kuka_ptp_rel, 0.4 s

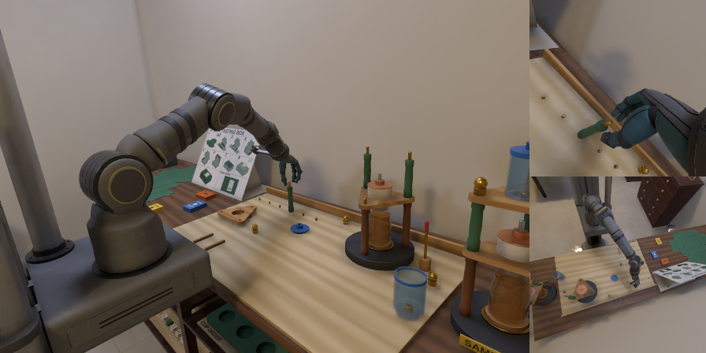R joints -4 60 25 62 -55 33 49, 665 174 129, 0 0 -100, 100 3 0, 31, tips 13 17 105, 18 60 106, 3 61 105. Torso joints 568. Base. Camera -94 -618 492, 60 74 -30, 76 -65 -8

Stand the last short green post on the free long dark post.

PTP_REL {A1 -1.44, A2 2.37, A3 -1.68, A4 -1.12, A5 -0.74, A6 -1.52, A7 1.66}
GRIP(15.2)
SET_thumb({thumb_x 0.1, thumb_y 5.6, thumb_z 0.0})
SET_index({index_x 0.0, index_y -7.5, index_z 0.1})
SET_middle({middle_x 0.0, middle_y -5.9, middle_z 0.0})
